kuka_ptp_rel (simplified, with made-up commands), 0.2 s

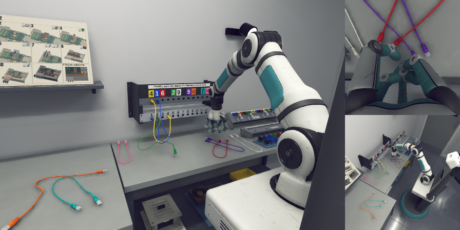R joints 17 41 82 -9 51 -38, 670 -219 920, 6 -14 -99, 90 44 -1, 22, tips 0 -19 132, -14 5 115, 11 16 133, -11 16 132, 20 7 90. Torso joints 654. Base. Camera -142 447 1308, 87 -40 -27, -41 -91 2

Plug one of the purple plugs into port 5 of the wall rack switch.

PTP_REL {A1 1.63, A2 1.74, A3 -0.41, A4 1.55, A5 -0.09, A6 -0.65}
GRIP(21.5)
